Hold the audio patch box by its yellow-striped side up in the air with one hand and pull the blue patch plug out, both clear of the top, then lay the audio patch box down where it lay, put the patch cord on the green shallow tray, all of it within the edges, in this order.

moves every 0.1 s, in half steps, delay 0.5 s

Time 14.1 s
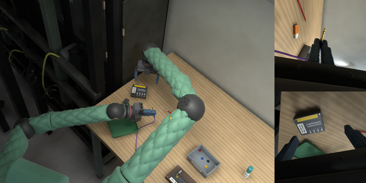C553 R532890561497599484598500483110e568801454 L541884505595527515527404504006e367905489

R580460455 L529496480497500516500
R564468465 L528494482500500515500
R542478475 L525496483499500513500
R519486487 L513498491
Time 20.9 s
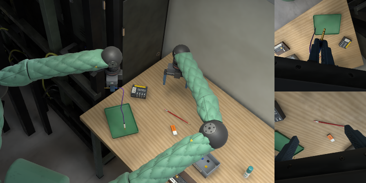C553 R568874543497599483598500483110e588807427 L485823497500600501499499600007e363789470

L507526543500562500500e532548526
L511528540500558500500
L516530538502544501500
L520534538502528501500
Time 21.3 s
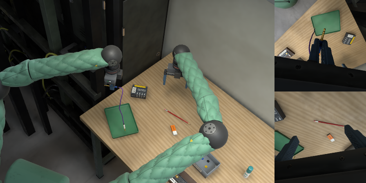C553 R568874543497599483598500483110e588807427 L485826502500600500523500597007e363793473

L525540538
L529544537
L528542535501498498500
L525542533501494498500
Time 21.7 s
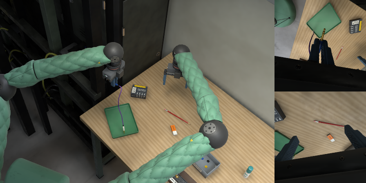C553 R568874543497599483598500483110e588807427 L487833512500600499561501579007e366802478

L516548532501486498500
L507550529503478499500
L495552522502470501500
L485550518500462500500
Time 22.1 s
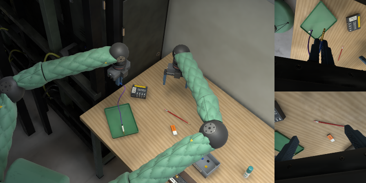C553 R568874543497599483598500483110e588807427 L493842520499600499568501574007e373809481

L483548514500460500500
L484544510501464498500
L491524505501478498500
hold
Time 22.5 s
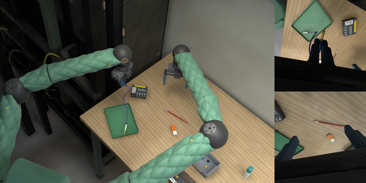C553 R568874543497599483598500483110e588807427 L496852527500600500559500581007e377814483

hold
hold
L479526484500466500500
L459554468500430500500e466506507
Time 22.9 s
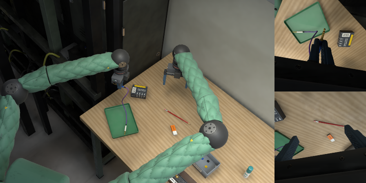C553 R568874543497599483598500483110e588807427 L493863530500600500536500593007e375818485

L451562463500416500500
L461552460500420500500
L471552456498422499500
L478554451498418499500
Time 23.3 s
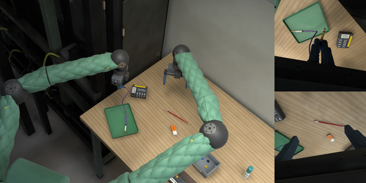C553 R568874543497599483598500483110e589807427 L493863530500600500533500594007e374819485

L485554445500416500500
L495552438500412500500e510486493
L504552434500410500500e521482492
L511552432500408500500e530482492
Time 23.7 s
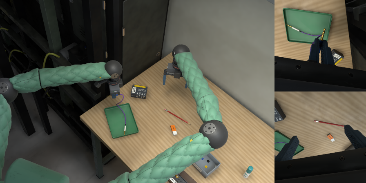C553 R568874543497599483598500483110e588807427 L485875524500600501482499598007e364817485

R499496497 L516552439500412500500e538488493
L519550449500418500500e545492492
L521550459498428499500e546498495
L521544468498438499500
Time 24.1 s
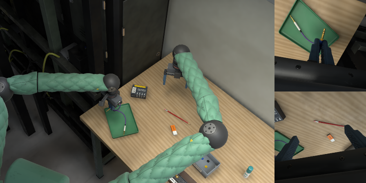C553 R568874543497599483598500483110e589807427 L483887513500600500430500571007e360814484

L520540476500446500500
L518536480500454500500
L509532495500464500500
L501530512501472498500
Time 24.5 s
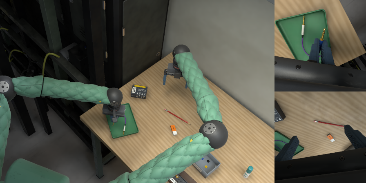C553 R568874543497599483598500483110e588807427 L487900500500600500400500509007e365808481

L495528520501476498500
L494522517500478500500
L496516509502486501500
L498512504
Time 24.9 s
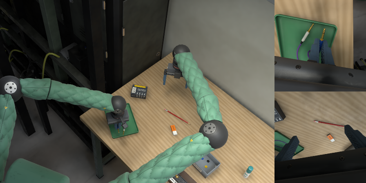C553 R568874543497599483598500483110e588807427 L491908495500600499404499473007e373806480

hold
L498500499
hold
hold
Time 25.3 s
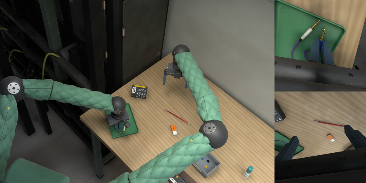C553 R568874543497599483598500483110e588807427 L491914499500600499409500458007e375808480

hold
L499496497
hold
L498496499
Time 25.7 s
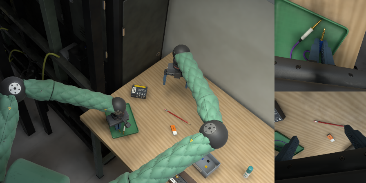C553 R568874543497599483598500483110e588807427 L491916500500600500410500456007e376808480

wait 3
L500496509
L499496517500500500512
L498498514
L498498505
hold
L499492497
L499474497
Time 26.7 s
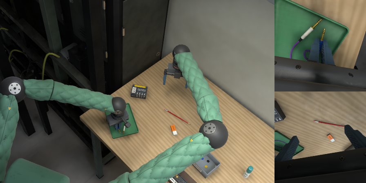C553 R568874543497599483598500483110e588807427 L491916501500600500410500456007e376809480

L499454497500500500506
L495436496
L493424492500500500528
L485412484
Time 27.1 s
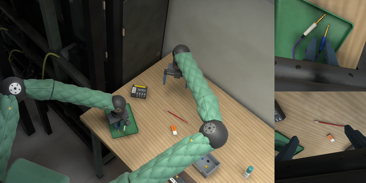C553 R568874543497599483598500483110e588807427 L491916503500600500410500456019e376810481

L477404474500500500529
L468402468
L465408465500500500520
L470426469
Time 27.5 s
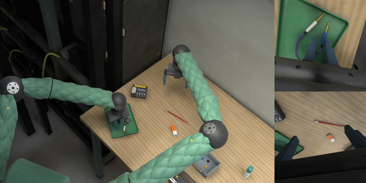C553 R568874543497599483598500483110e588807427 L491908502500600500410500456025e374806479

L480446476
L491470487
L496488494
hold
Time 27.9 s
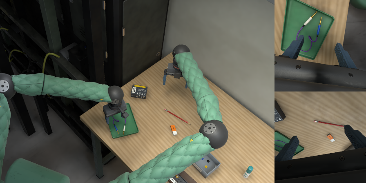C553 R568874543497599483598500483110e588807427 L487892499500600500410500456074e367796474

hold
hold
hold
hold
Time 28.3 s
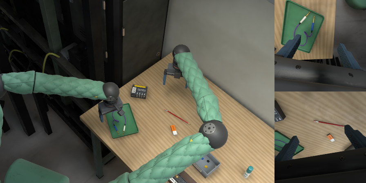C553 R568874543497599483598500483110e588807427 L482879494500600501410500456088e362790471

hold
hold
hold
hold
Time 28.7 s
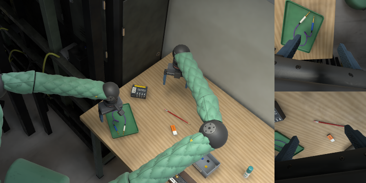C553 R568874544497599483598500483110e588807427 L482878493500600500410500456088e362790471

hold
hold
hold
hold
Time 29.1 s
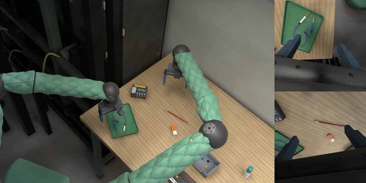C553 R568874543497599483598500483110e588807427 L482878493500600500410500456088e362790471

hold
hold
hold
hold
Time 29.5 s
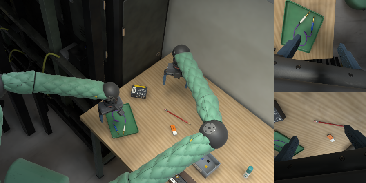C553 R568874543497599483598500483110e588807427 L482878493500600500410500456088e362790471

done
